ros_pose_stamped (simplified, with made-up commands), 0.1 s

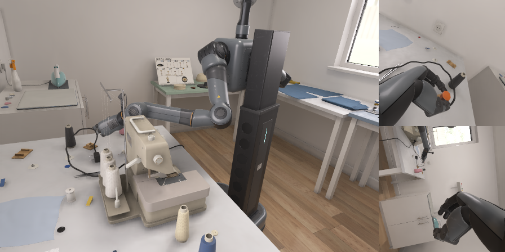R 452 -304 1008, 72 31 -62, -4 91 41, 32, tips 17 22 123, 26 71 124, 6 71 125, -13 40 67. L 331 638 856, 85 -11 -51, 4 -96 26, 9, tips 16 -25 124, 24 -57 124, 6 -45 63, -14 -43 56. Base. Camera -641 1120 1312, 62 -69 -38, -73 -68 6
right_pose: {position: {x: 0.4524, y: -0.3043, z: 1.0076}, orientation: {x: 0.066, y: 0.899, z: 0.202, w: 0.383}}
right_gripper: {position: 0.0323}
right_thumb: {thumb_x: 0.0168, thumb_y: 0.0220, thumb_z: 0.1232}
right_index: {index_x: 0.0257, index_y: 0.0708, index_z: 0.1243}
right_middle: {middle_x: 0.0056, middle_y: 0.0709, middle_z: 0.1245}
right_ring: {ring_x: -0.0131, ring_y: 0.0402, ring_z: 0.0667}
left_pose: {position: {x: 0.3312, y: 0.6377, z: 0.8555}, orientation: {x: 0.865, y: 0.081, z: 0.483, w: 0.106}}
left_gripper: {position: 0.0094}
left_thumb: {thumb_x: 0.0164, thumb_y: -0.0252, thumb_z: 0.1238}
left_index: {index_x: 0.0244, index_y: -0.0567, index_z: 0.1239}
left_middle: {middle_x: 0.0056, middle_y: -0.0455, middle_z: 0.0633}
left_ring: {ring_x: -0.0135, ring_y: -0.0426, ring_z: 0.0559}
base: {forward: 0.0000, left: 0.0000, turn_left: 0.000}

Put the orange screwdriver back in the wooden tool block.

right_pose: {position: {x: 0.4525, y: -0.3040, z: 1.0076}, orientation: {x: 0.066, y: 0.899, z: 0.202, w: 0.383}}
right_gripper: {position: 0.0322}
right_thumb: {thumb_x: 0.0165, thumb_y: 0.0216, thumb_z: 0.1233}
right_index: {index_x: 0.0255, index_y: 0.0710, index_z: 0.1241}
right_middle: {middle_x: 0.0056, middle_y: 0.0716, middle_z: 0.1245}
right_ring: {ring_x: -0.0132, ring_y: 0.0404, ring_z: 0.0662}
left_pose: {position: {x: 0.3405, y: 0.6533, z: 0.8304}, orientation: {x: 0.866, y: 0.083, z: 0.481, w: 0.111}}
left_gripper: {position: 0.0000}
left_thumb: {thumb_x: 0.0184, thumb_y: -0.0392, thumb_z: 0.1208}
left_index: {index_x: 0.0234, index_y: -0.0437, index_z: 0.1189}
left_middle: {middle_x: 0.0056, middle_y: -0.0450, middle_z: 0.0637}
left_ring: {ring_x: -0.0135, ring_y: -0.0426, ring_z: 0.0558}
